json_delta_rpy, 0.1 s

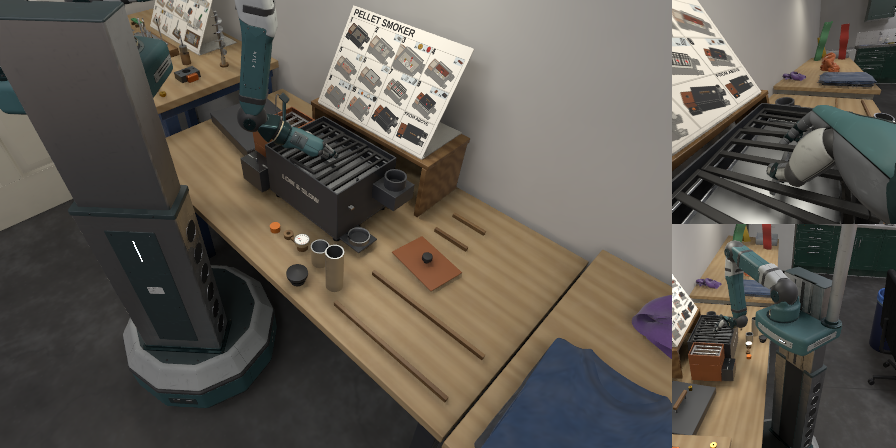R 107 -495 929, 52 -49 -69, -67 -74 3, 18, tips 14 26 124, 15 71 125, 6 45 62. Base. Camera -914 -563 1658, 71 3 -70, 5 -100 1

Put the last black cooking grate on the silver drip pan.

{"arm": {"position": {"x": 0.1, "y": -0.4, "z": -3.2}, "grip": 0.03, "thumb": {"thumb_x": 1.2, "thumb_y": 0.1, "thumb_z": -0.1}}}
